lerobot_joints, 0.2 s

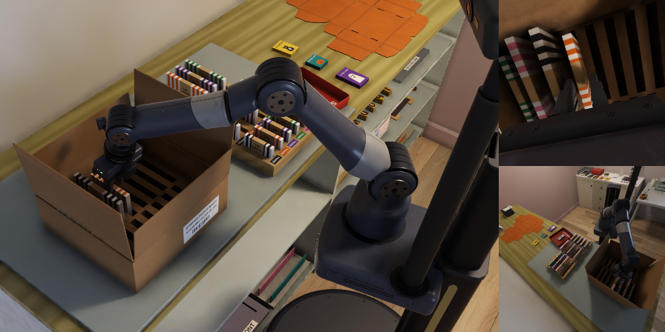R joints -24 55 49 -10 64 41, 666 230 114, 26 -6 -96, -24 -97 0, 25. Torso joints 582. Base. Camera 66 1012 1121, 23 -68 -70, -93 -37 6
{"j1.pos": -23.9, "j2.pos": 54.8, "j3.pos": 49.0, "j4.pos": -10.1, "j5.pos": 64.2, "j6.pos": 41.4, "grip.pos": 23, "t1.pos": 581.7, "forward.pos": 0.0, "left.pos": 0.0, "turn_left.pos": 0.0}

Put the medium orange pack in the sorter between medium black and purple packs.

{"j1.pos": -23.9, "j2.pos": 56.3, "j3.pos": 50.9, "j4.pos": -10.5, "j5.pos": 60.9, "j6.pos": 42.1, "grip.pos": 23, "t1.pos": 581.7, "forward.pos": -0.1, "left.pos": 0.0, "turn_left.pos": 0.0}
